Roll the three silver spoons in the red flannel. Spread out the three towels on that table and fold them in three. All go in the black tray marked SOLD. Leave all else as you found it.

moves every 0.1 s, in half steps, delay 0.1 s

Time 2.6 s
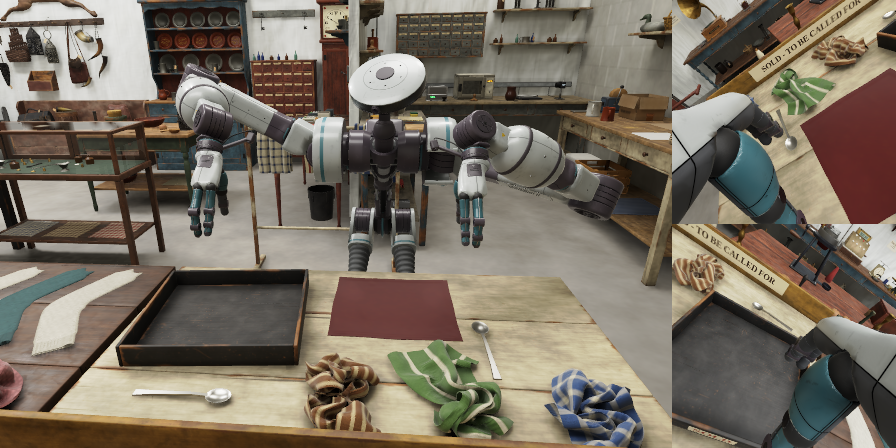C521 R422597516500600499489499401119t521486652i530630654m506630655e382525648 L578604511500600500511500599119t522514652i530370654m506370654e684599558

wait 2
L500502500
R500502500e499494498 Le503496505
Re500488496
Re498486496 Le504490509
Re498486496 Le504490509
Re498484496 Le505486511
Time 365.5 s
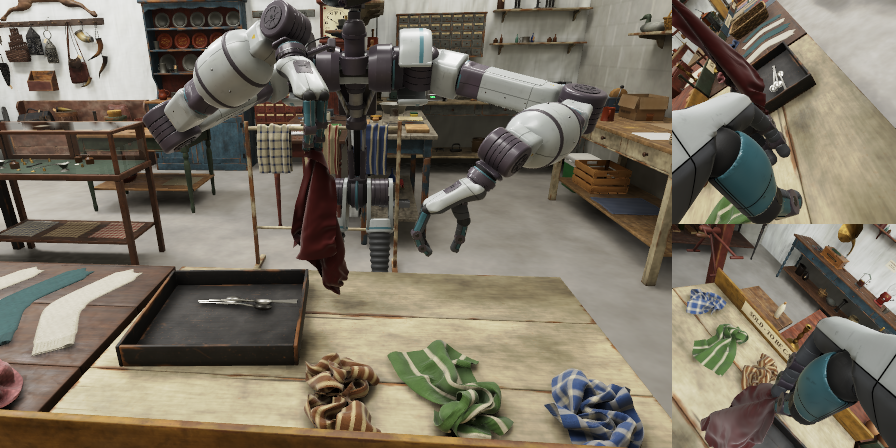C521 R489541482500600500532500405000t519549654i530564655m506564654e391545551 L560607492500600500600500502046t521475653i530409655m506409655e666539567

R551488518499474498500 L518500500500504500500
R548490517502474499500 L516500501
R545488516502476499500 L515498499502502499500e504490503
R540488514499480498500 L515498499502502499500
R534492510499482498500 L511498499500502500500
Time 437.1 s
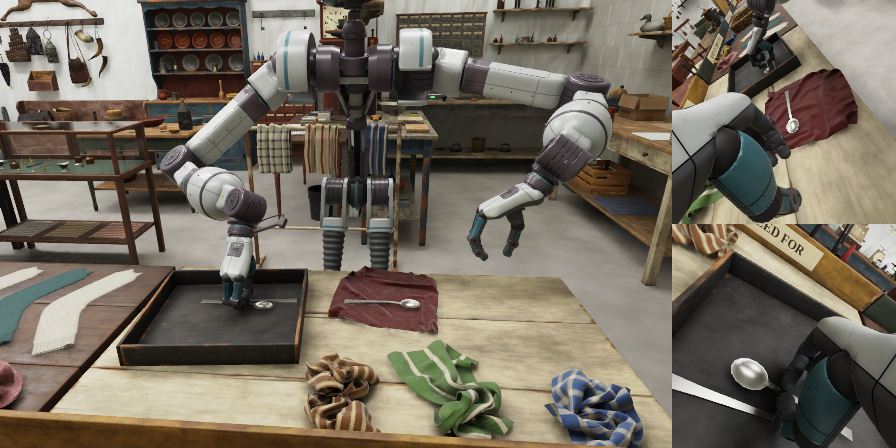C521 R439646492499600498480498402000t524544634i527569636m509555593e373588611 L592611494500600500600500504041t521473653i529411655m506412655e676533584

Rt501503498i501497497m500500497
Rt501503497i501497496m500499496
Rt501505498i501495498
Rm500500496
Rm500500496
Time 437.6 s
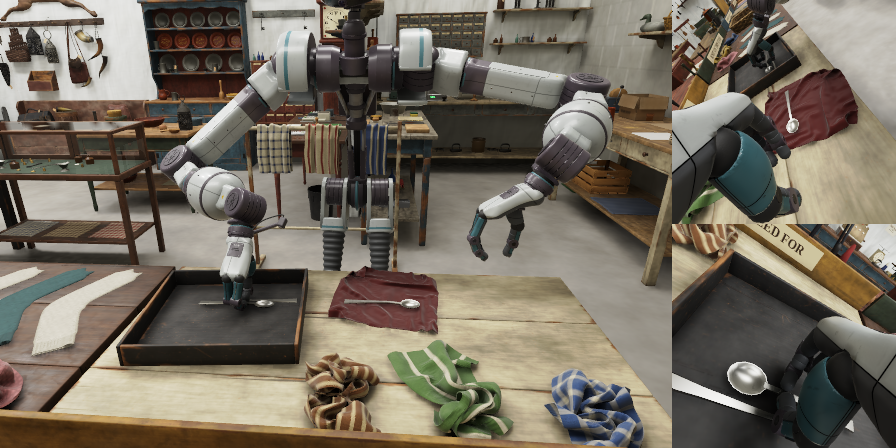C521 R439646492499600498480498402000t524544633i528568636m509554589e373588611 L592611494500600500600500504041t521473653i529411655m506412655e676533584

Rm500500496
Rm500500496
hold
Rm500500496
hold
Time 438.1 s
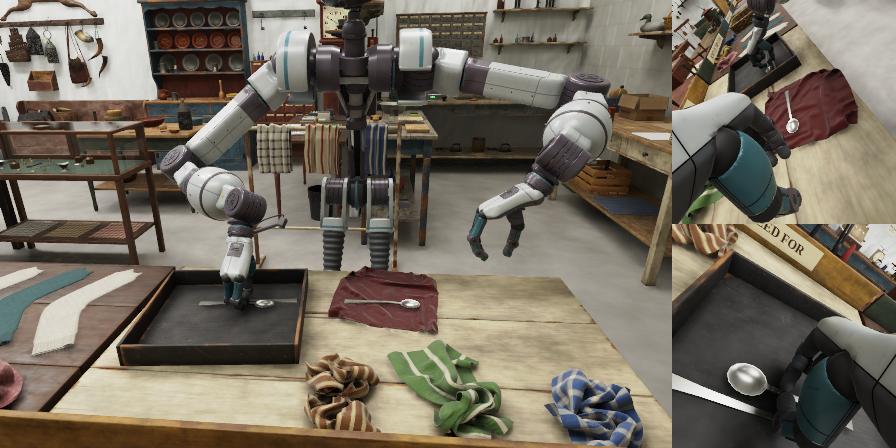C521 R439646492499600498480498402000t524544634i528568636m509554583e373588611 L592611494500600500600500504041t521473653i529411655m506412655e676533584

Rm500501497
hold
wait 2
R500496500
R500490500
R502486499
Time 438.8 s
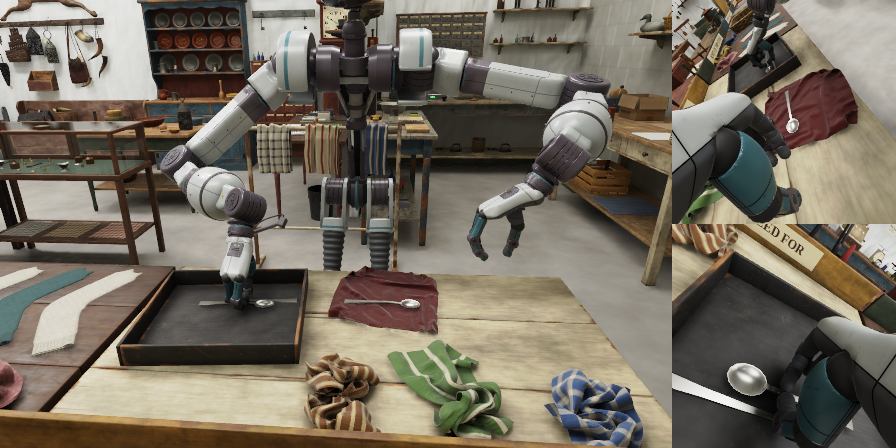C521 R439646492499600498480498402000t524544634i528568636m509555580e373588611 L592611494500600500600500504041t521473653i529411655m506412655e676533584

R502484499
R500484500
R500484500
R500486500
R500488500e494490496
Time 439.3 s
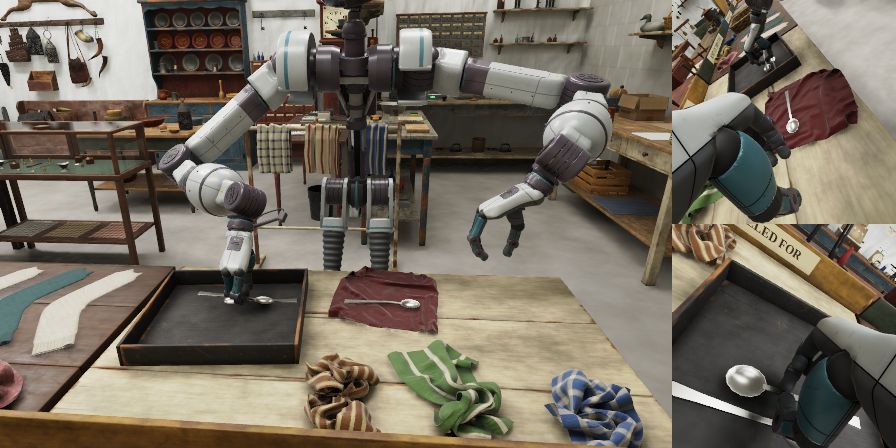C521 R440641492499600498480498402000t524545634i528567636m509555580e373587611 L592611494500600500600500504041t521473653i529411655m506412655e676533584

hold
hold
hold
hold
R504488500
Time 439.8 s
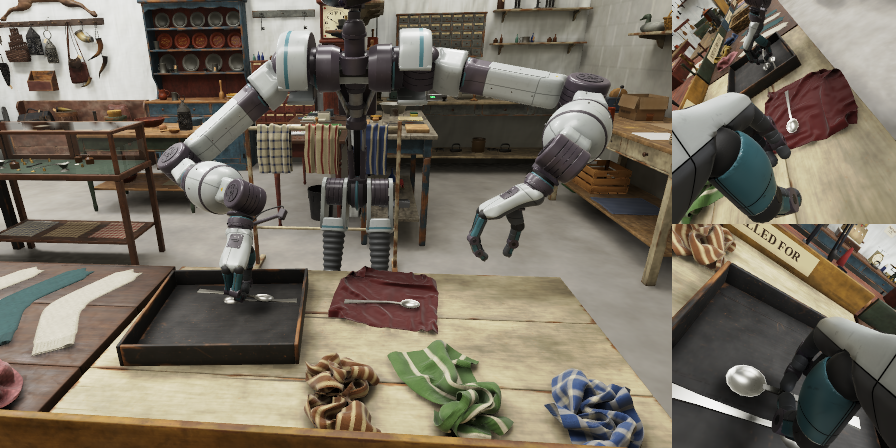C521 R440640492499600498480498402000t524545634i528567636m509555580e372585610 L592611494500600500600500504041t521473653i529411655m506412655e676533584

R507478501
R510470502
R510468502
R512466501
R513468500
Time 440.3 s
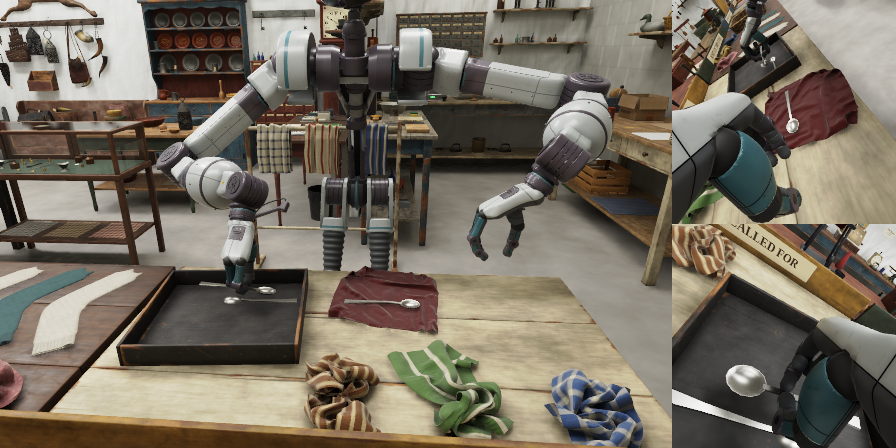C521 R441634492499600497480497402000t524545634i528567636m509555580e372585609 L592611494500600500600500504041t521473653i529411655m506412655e676533584

R516476501
R519484502
R523492502
R530496501
R537500502
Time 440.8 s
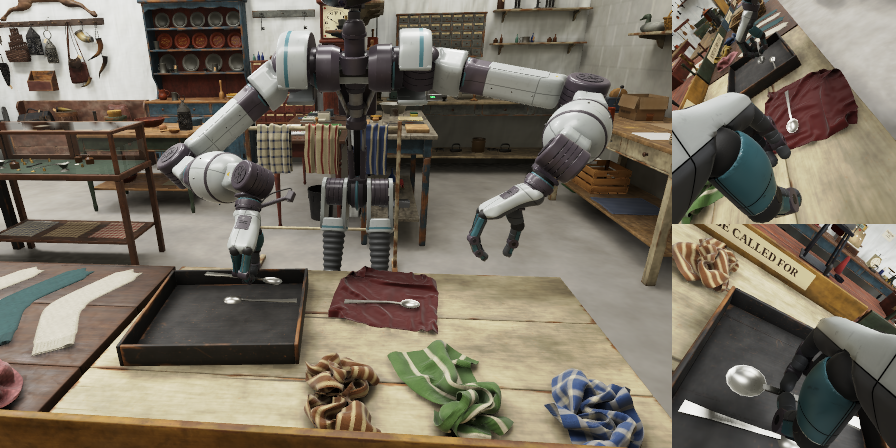C521 R446628493499600498480498402000t524545634i528567636m509555580e373585606 L592611494500600500600500504041t521473653i529411655m506412655e676533584

R544500503e521514479
R553500503500498500500
R558500501
R565500502
R569500504
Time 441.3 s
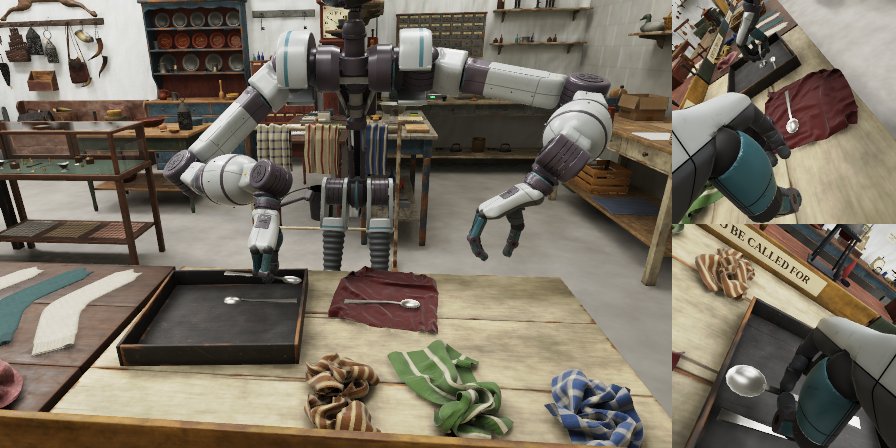C521 R459628493500600498481498402000t524545634i528567636m509555580e380590600 L592611494500600500600500504041t521473653i529411655m506412655e676533584

R573500504e547526468
R578502504e550524465
R579500502
R580500504
R580500504
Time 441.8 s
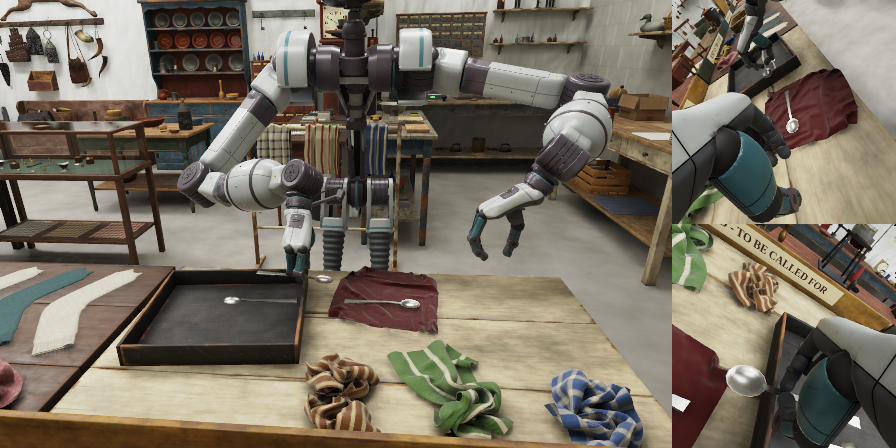C521 R479629494499600498481498402000t524545634i528567636m509555580e394598591 L592611494500600500600500504041t521473653i529411655m506412655e676533584

R580502505500498500500e559520467
R580502504e559516467
R579500502e561516470
R575500504e560516473
R571502503e558514477
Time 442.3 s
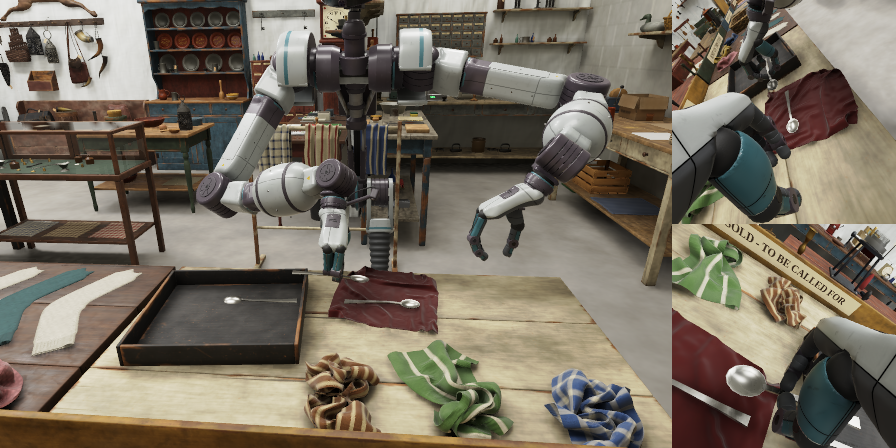C521 R499629495499600498482498402000t524545634i528567636m509555580e411603582 L592611494500600500600500504041t521473653i529411655m506412655e676533584

R566502503e554512478
R562500503
R555502502
R547502501
R538502501
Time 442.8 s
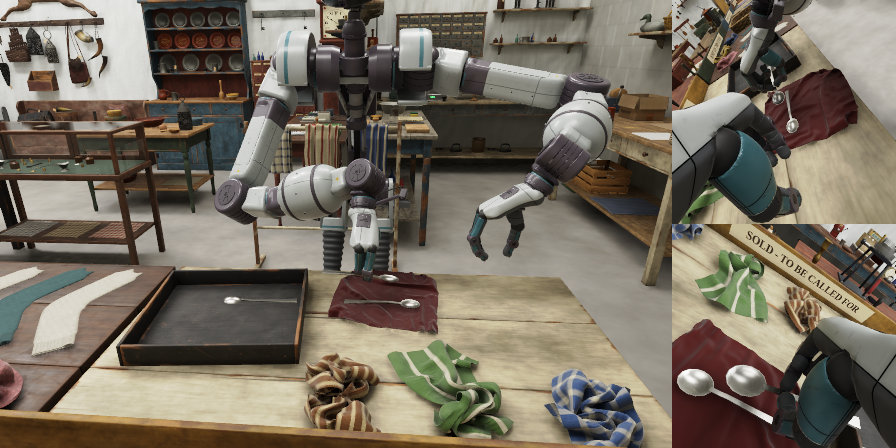C521 R518629495499600498482498402000t524545634i528567636m509555580e425607577 L592611494500600500600500504041t521473653i529411655m506412655e676533584

R530504503
R523506502
R518512500
R515518499
R516522501e507502501
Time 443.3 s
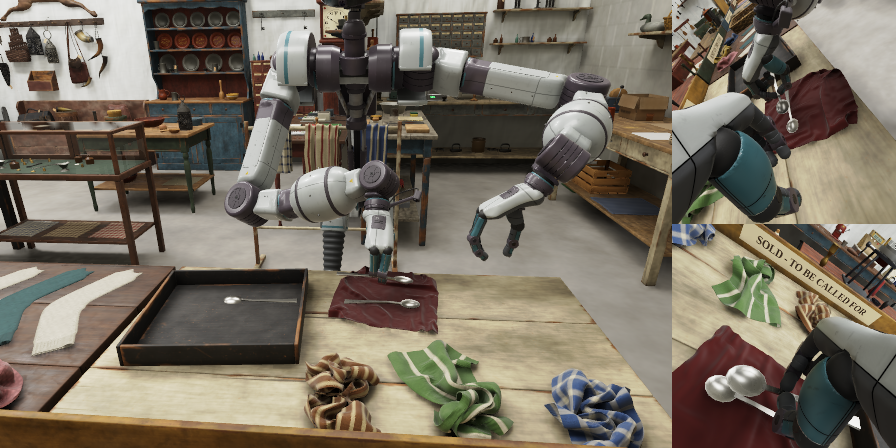C521 R526631496499600498482498402000t524545634i528567636m509555580e432608575 L592611494500600500600500504041t521473653i529411655m506412655e676533584

R514524502
R512524501
R510524502
R507518501
hold
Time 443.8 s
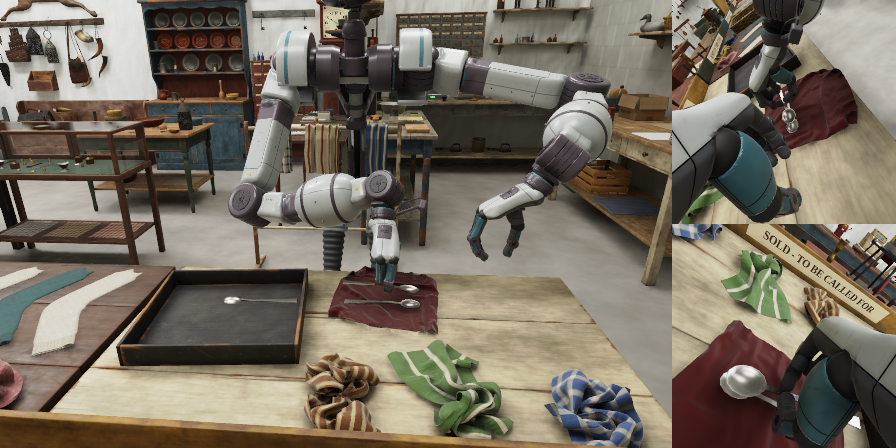C521 R530638496499600498482498402000t524545634i528567636m509555580e435610576 L592611494500600500600500504041t521473653i529411655m506412655e676533584

R500502500
hold
R500500500
hold
R500502500t502505498m500501499
R499506498
R499508498
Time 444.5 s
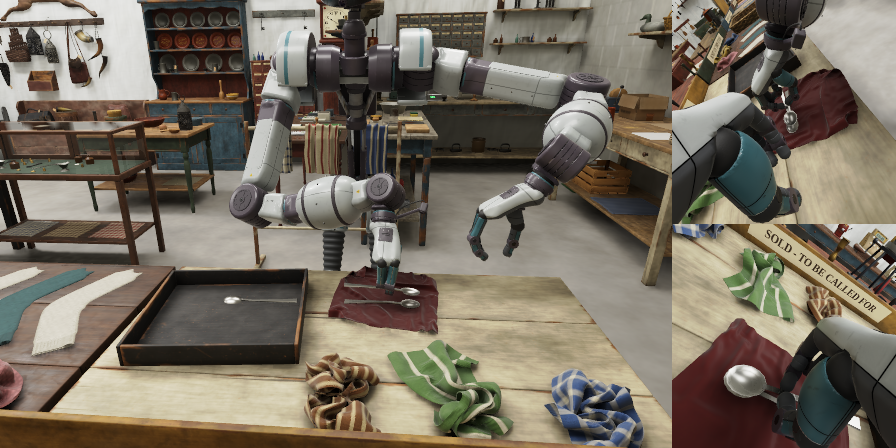C521 R530639496500600498482498402000t524545634i528567636m509556579e435610577 L592611494500600500600500504041t521473653i529411655m506412655e676533584

R499510498500502500500
R499512498
R501512497500502500500
R501512497
R499512498500502500500
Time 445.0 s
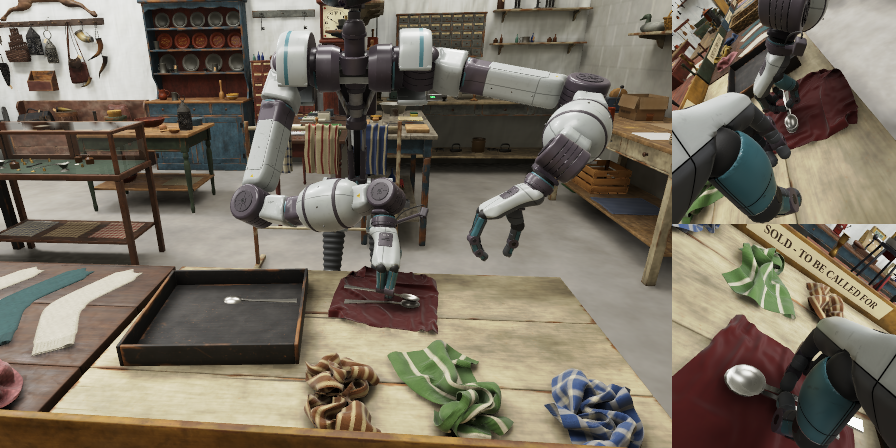C521 R530642495499600498480498402000t525545634i528567636m509556579e436611577 L592611494500600500600500504041t521473653i529411655m506412655e676533584

R499510498
R499508498500502500500
R500508500
R500508500498502501500
hold
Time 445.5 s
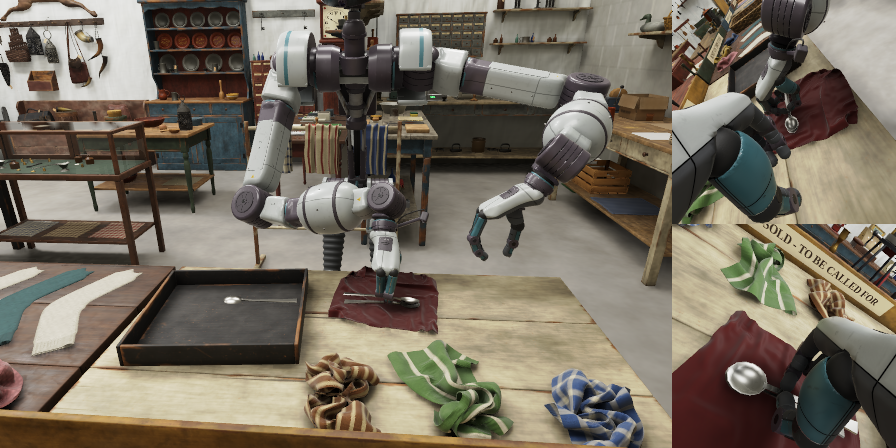C521 R530645495499600498479498402000t525545634i528567636m509556579e436611578 L592611494500600500600500504041t521473653i529411655m506412655e676533584

hold
hold
Rt501503498i501497498
Rt500501499i500499499
Rt500499500i500501500
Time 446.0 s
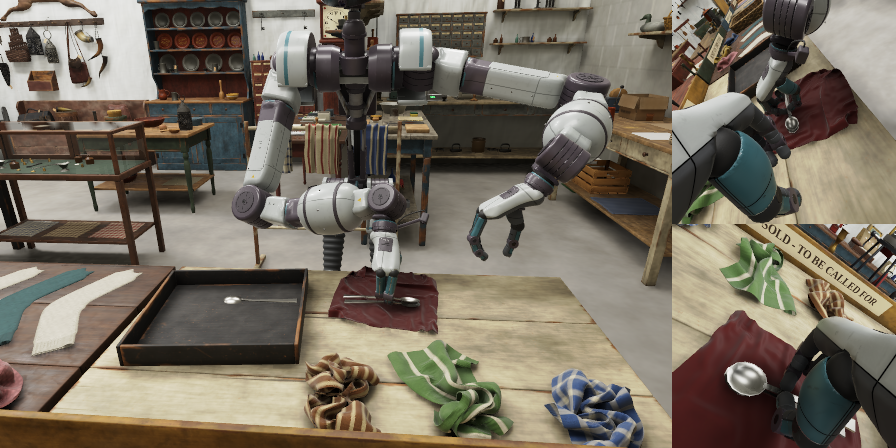C521 R530645495499600497479497402000t525545634i528567636m509556579e436612579 L592611494500600500600500504041t521473653i529411655m506412655e676533584

hold
Rt500499500i500501500
Rt500498500i500502500
Rt500496500i499504500
Rt500494500i499508500m500499505
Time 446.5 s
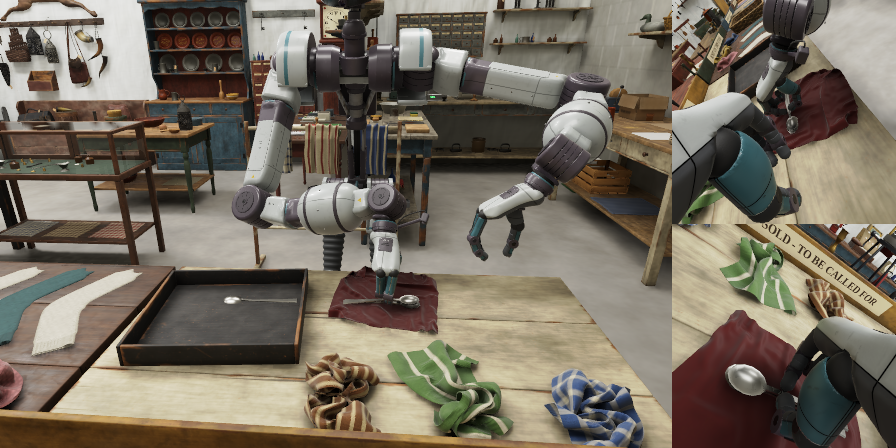C521 R530645495499600497479497402000t525543634i528569636m509556579e436612579 L592611494500600500600500504041t521473653i529411655m506412655e676533584

Rt500492500i499510500m500500507
Rt499495500m500500507
Rt499498500m500500507
Rm500499506
Rm500499506
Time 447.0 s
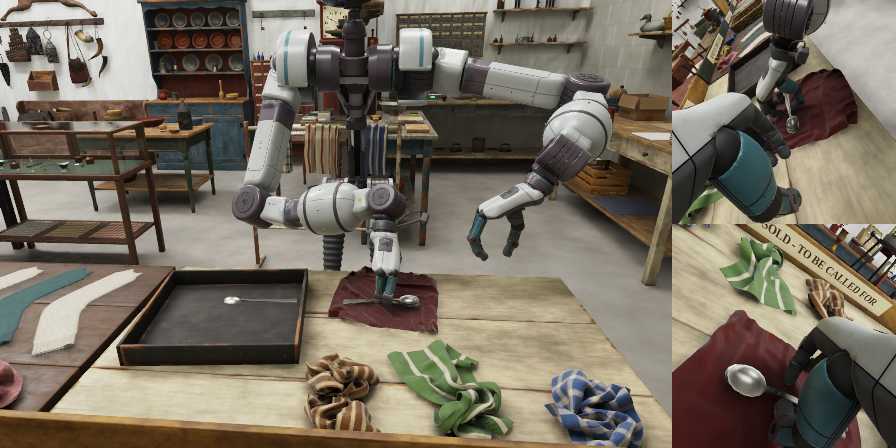C521 R530645495499600497479497402011t524536634i527580636m509556587e436612579 L592611494500600500600500504041t521473653i529411655m506412655e676533584

hold
hold
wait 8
R500492500e497494493
R500482500
R497470499
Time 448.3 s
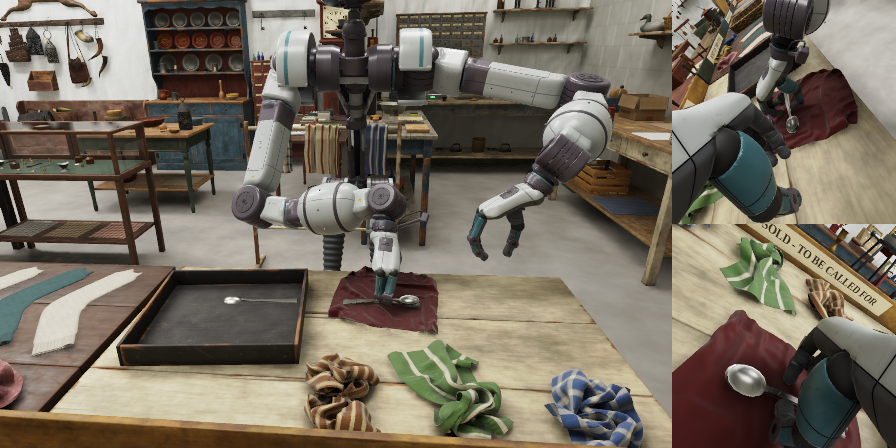C521 R530645495499600497479497402011t524536634i527580636m509555593e436611578 L592611494500600500600500504041t521473653i529411655m506412655e676533584

R496462500
R493454499
R493456499
R493464499e495490485
R491476500e492490488
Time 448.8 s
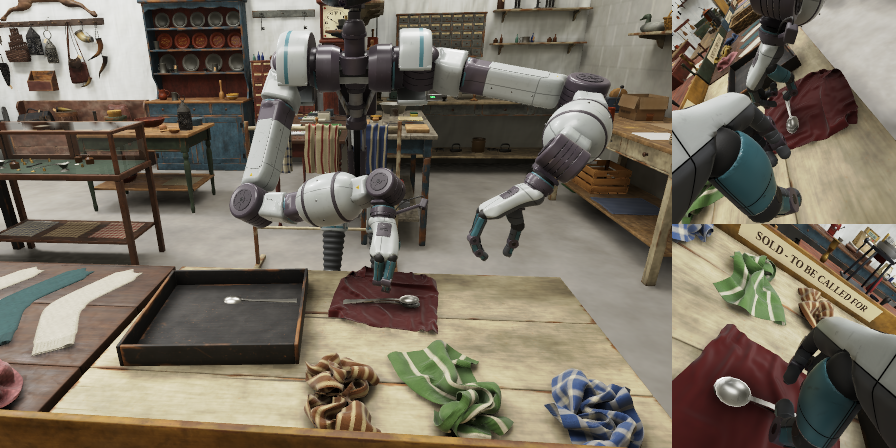C521 R529634495499600497479497402011t524536634i527580636m509555593e436609575 L592611494500600500600500504041t521473653i529411655m506412655e676533584

R485486501
R476490501
R463496502502498499500
R453496503
R439496503500496500500e442490517
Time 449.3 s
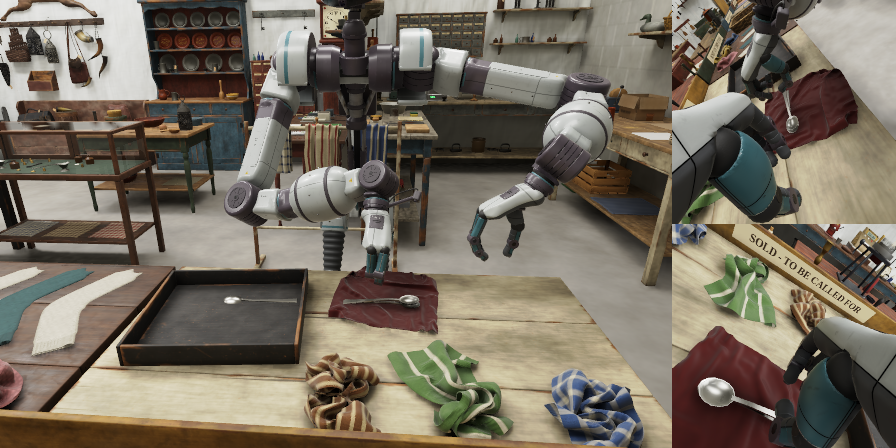C521 R524630495499600497479497402011t524536634i527580636m509555593e431608575 L592611494500600500600500504041t521473653i529411655m506412655e676533584

R430498503e432486520
R421498503500496500500e425484525
R413498504502494499500
R409498504502494499500
R406496503500494500500
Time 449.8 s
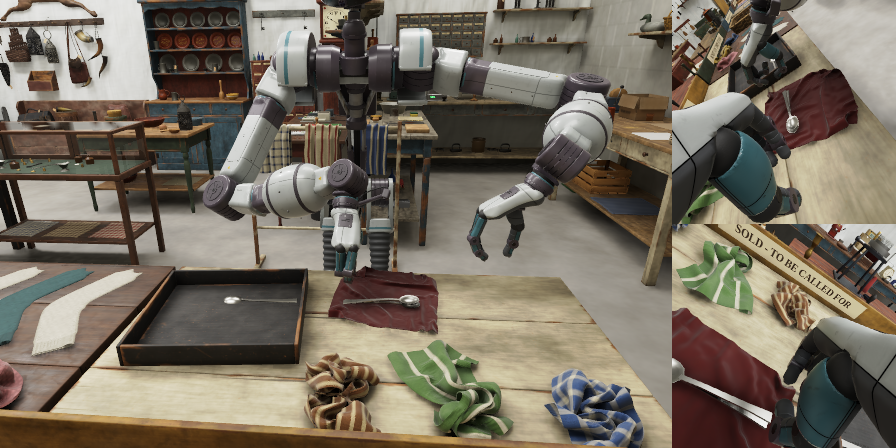C521 R504629496499600497483497401011t524536634i527580636m509555593e412604582 L592611494500600500600500504041t521473653i529411655m506412655e676533584

R404498504500494500500e415468541
R404498504500496500500e414462542
R404498504500496500500
R408500503500496500500
R413500504500494500500
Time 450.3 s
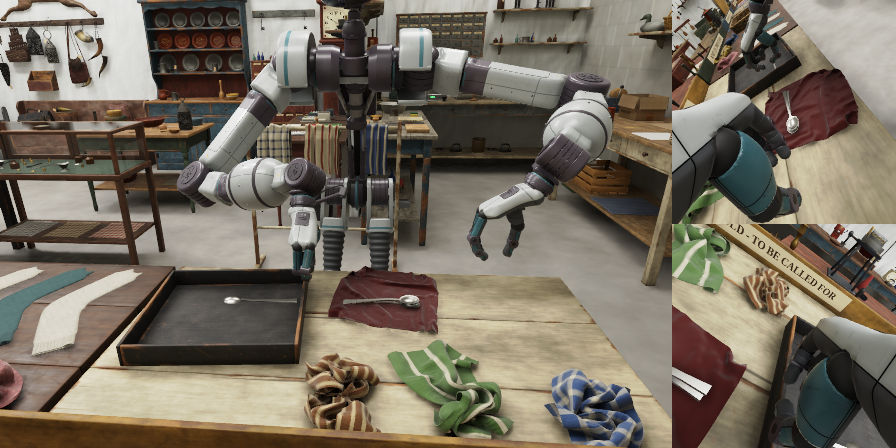C521 R478629498499600497488497401011t524536634i527580636m509555593e390596594 L592611494500600500600500504041t521473653i529411655m506412655e676533584

R418498504
R426498503500496500500e444460536
R435500503e452460530
R446500504
R457500503
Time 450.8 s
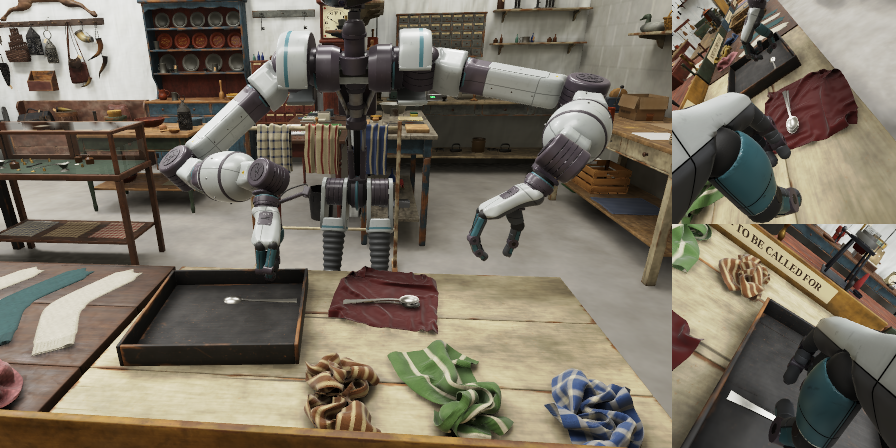C521 R458628499499600497492497400011t524536634i527580636m509555593e374586606 L592611494500600500600500504041t521473653i529411655m506412655e676533584

R468506502502498499500
R473512500
R480520501500500500500
R480526501
R481530502
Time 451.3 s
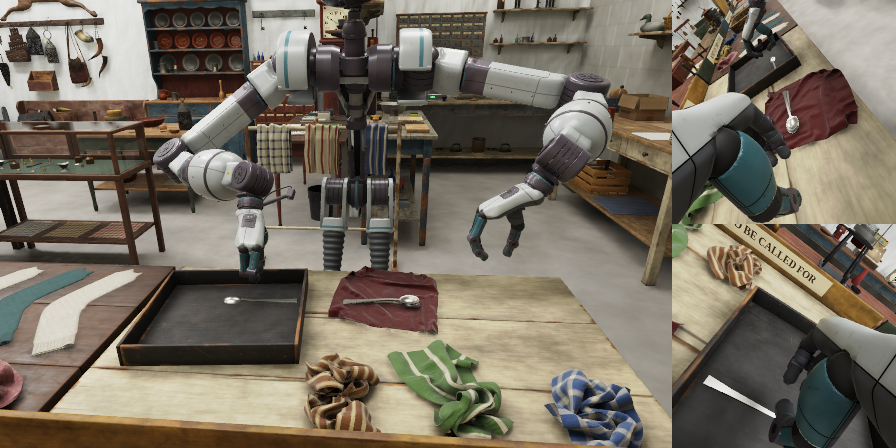C521 R448631499500600498493498400011t524536634i527580636m509555593e369582611 L592611494500600500600500504041t521473653i529411655m506412655e676533584

R483530502
R487526502
R491520500
R496512500
hold
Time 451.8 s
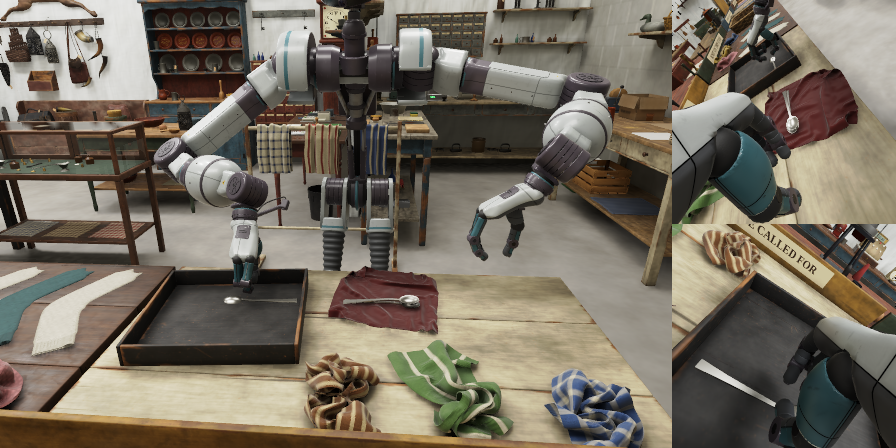C521 R444638500500600497493497400011t524536634i527580636m509555593e368582614 L592611494500600500600500504041t521473653i529411655m506412655e676533584

hold
R500504500
R500510500
R501512502
R501512502
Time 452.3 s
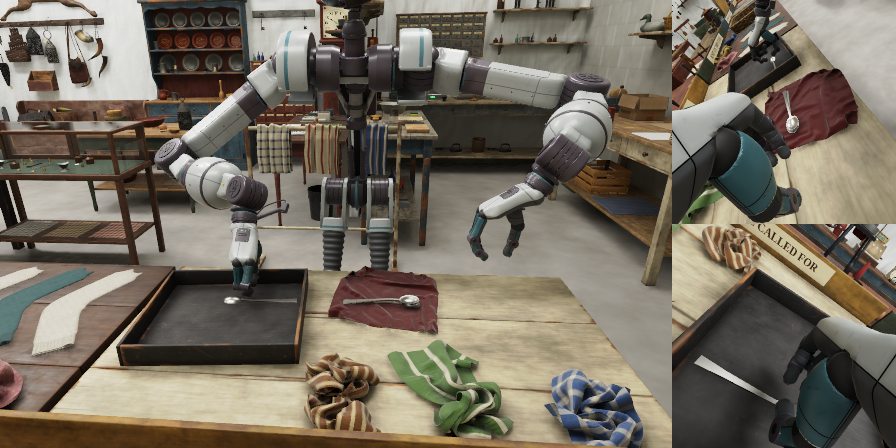C521 R443640500500600498493498400011t524536634i527580636m509555593e368583614 L592611494500600500600500504041t521473653i529411655m506412655e676533584

R500514500
R500516500
R500518500
R500518500498500501500
R500516500e500502500
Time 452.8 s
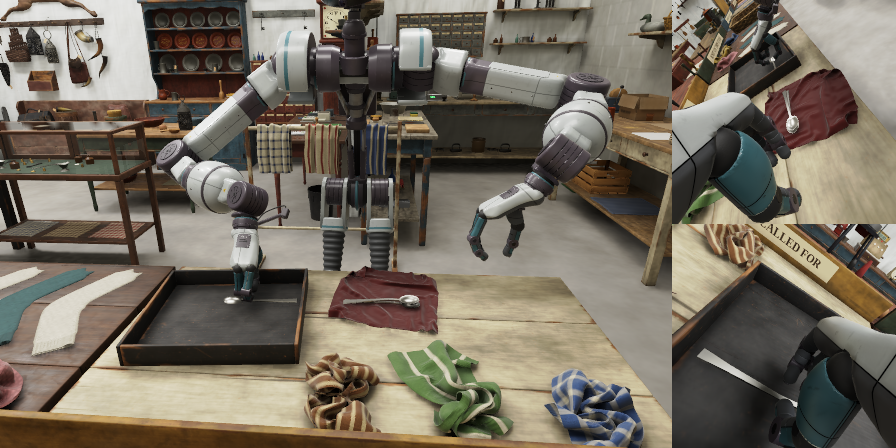C521 R443644500500600497493497400011t524536634i527580636m509555593e369584615 L592611494500600500600500504041t521473653i529411655m506412655e676533584

R501514502
R500510500
R500508500
hold
hold
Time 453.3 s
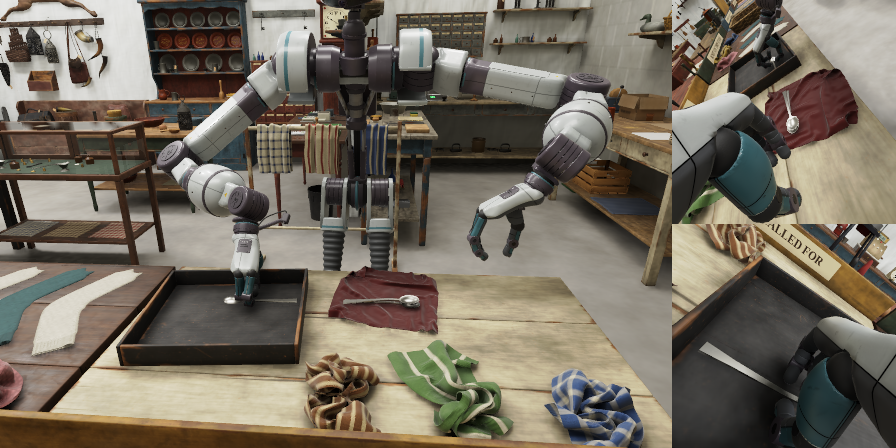C521 R444647500499600497493497400011t524536634i527580636m509555593e369585616 L592611494500600500600500504041t521473653i529411655m506412655e676533584

Ri499500500
hold
Rt500502500i499498500
Rt500505500i500495500
Ri501495500
Ri500495500
Rt500502500i500495500
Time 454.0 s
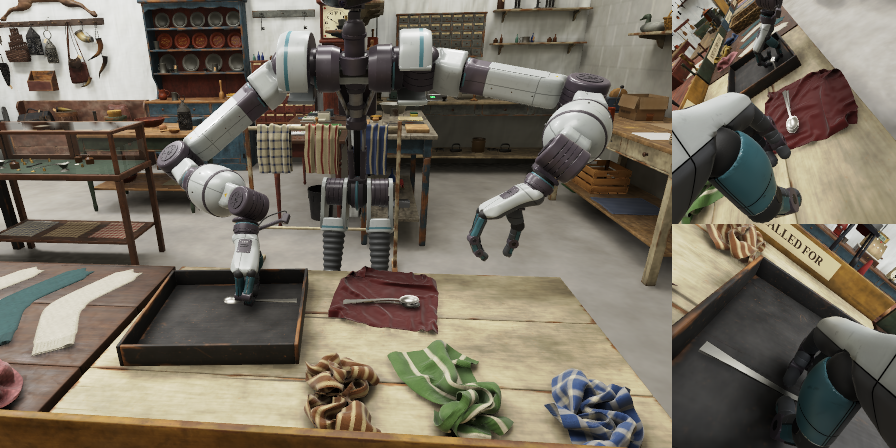C521 R444647500499600497493497400004t524540634i527575635m509555593e369585616 L592611494500600500600500504041t521473653i529411655m506412655e676533584

Rt500502500i500495500
Rt500503500i500495500
Rt500504500i500495500
Rt500504500i500495500
Rt500505500i500496500
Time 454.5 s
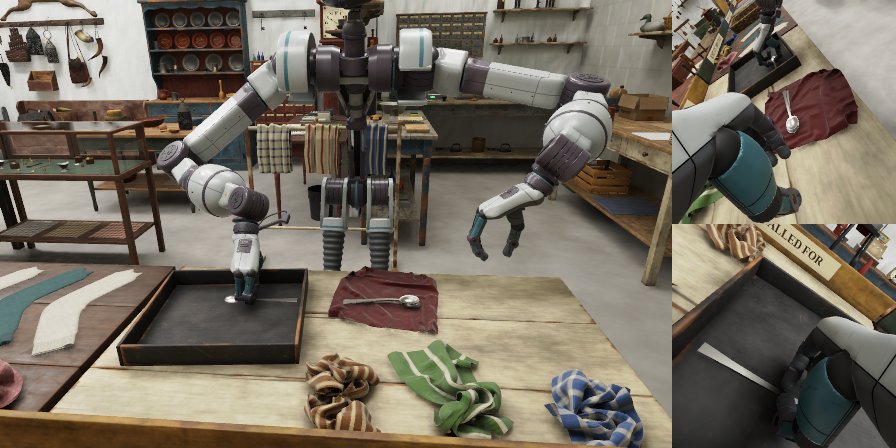C521 R444647500499600497493497400000t524544634i527568636m509555593e369585616 L592611494500600500600500504041t521473653i529411655m506412655e676533584

Rt500501499i500499499
Rt501503497i501497497m500500497
Rm500499496
Rt501505497i501495498
Rt501505498m500500496
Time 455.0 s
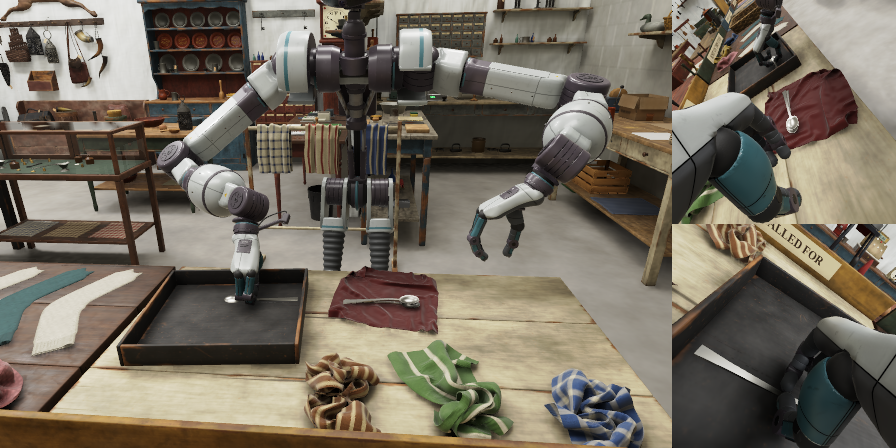C521 R444647500499600497493497400000t524544633i528568635m509554590e369585616 L592611494500600500600500504041t521473653i529411655m506412655e676533584

Rm500500496
hold
Rm500500496
hold
hold
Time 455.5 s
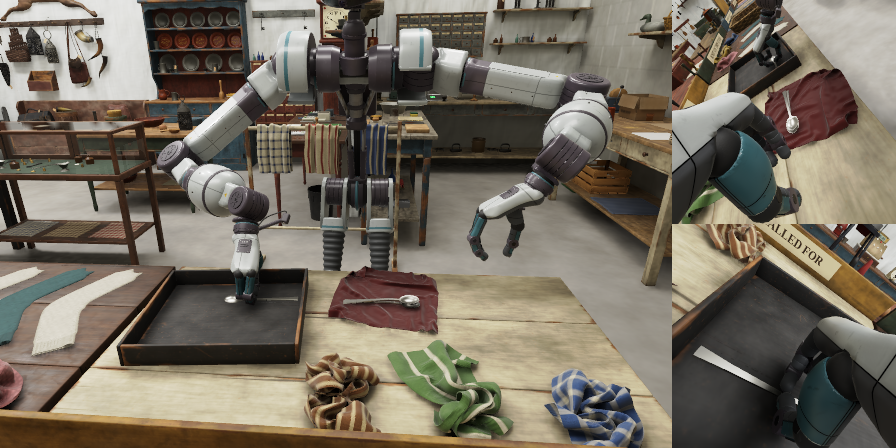C521 R444647500499600497493497400000t524544633i528568636m509554584e369585616 L592611494500600500600500504041t521473653i529411655m506412655e676533584

Rm500501497
hold
hold
hold
R500496500
R500490500
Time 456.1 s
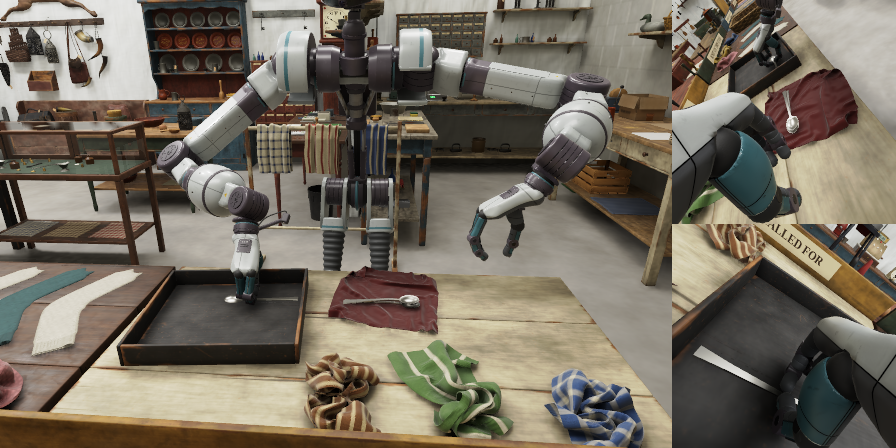C521 R444647500499600497493497400000t524544633i528568636m509555581e369585616 L592611494500600500600500504041t521473653i529411655m506412655e676533584

R500486500
R500484500
R500482500
R501482497
R502486499
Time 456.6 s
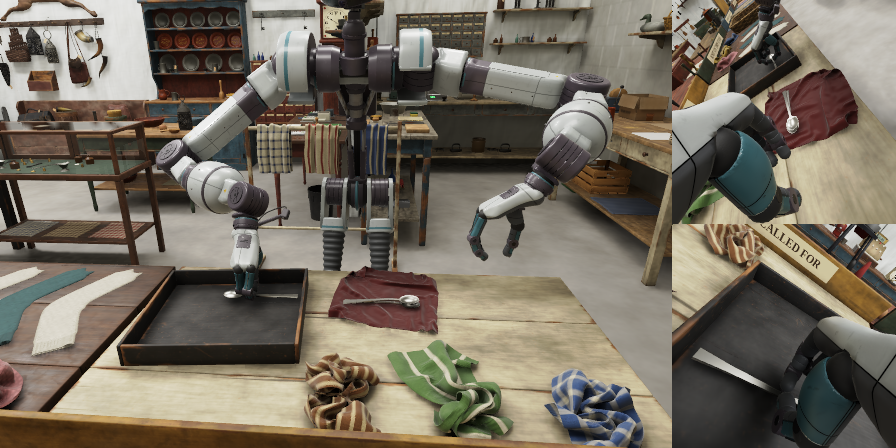C521 R443644500499600497493497400000t524544633i528568636m509555581e369584615 L592611494500600500600500504041t521473653i529411655m506412655e676533584

R500488500
hold
hold
hold
hold
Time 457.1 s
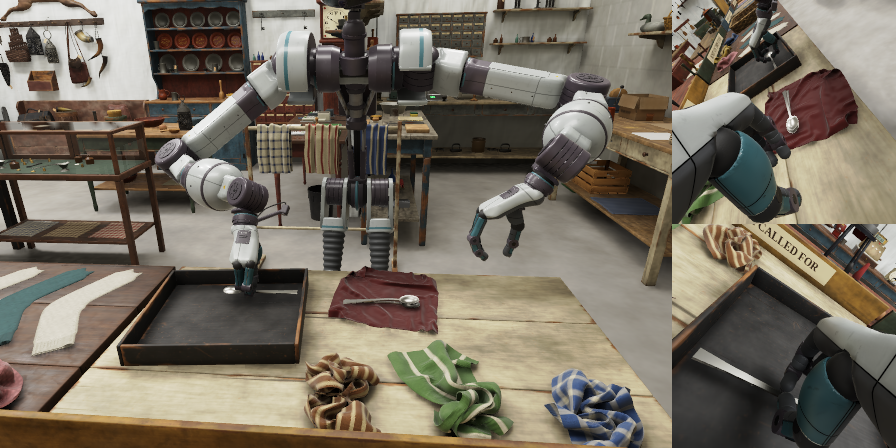C521 R443641500499600497493497400000t524544633i528568636m509555581e368583615 L592611494500600500600500504041t521473653i529411655m506412655e676533584

R504488498
R506476499
R506466499
R506464499
R508462498
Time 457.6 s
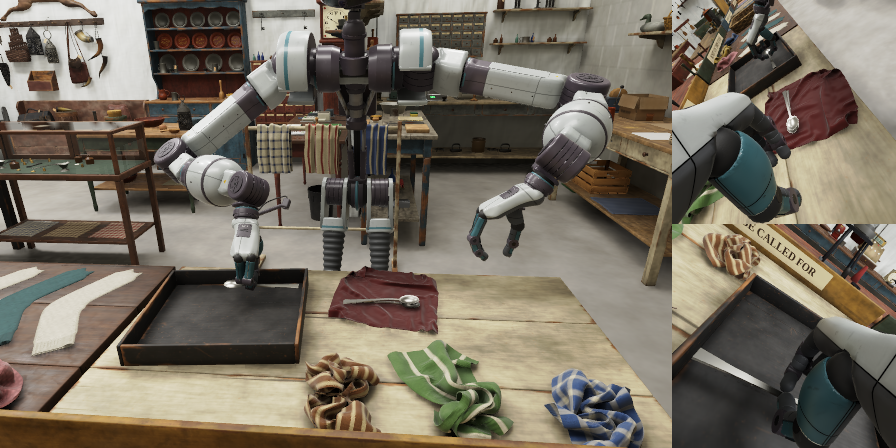C521 R445635500499600497493497400000t524544633i528568636m509555581e368582614 L592611494500600500600500504041t521473653i529411655m506412655e676533584

R508464498e497488486
R509472496
R512480497
R517492498
R523496498
